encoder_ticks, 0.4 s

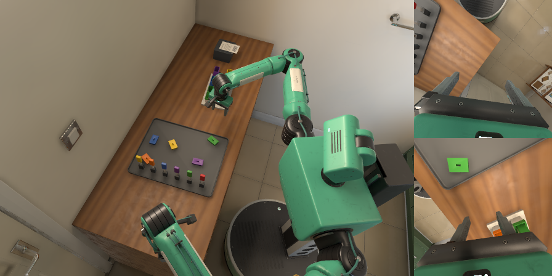R joints 83 105 -84 127 -91 93 -30, 332 -538 927, -5 -7 -100, 79 -61 0, 62. L joints 109 29 -92 87 106 -97 59, 617 117 1092, 0 0 -100, 0 100 0, 110. Torso joints 572. Base. Camera 558 349 2052, -11 -54 -84, -99 11 6
2995,3237,1096,3488,1007,3105,1704,62,3289,2373,997,3041,3258,939,2724,110,572,0,0,2048

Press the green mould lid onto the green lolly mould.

2961,3123,1095,3555,1002,3047,1975,66,3289,2373,997,3042,3258,939,2725,110,572,0,0,2048
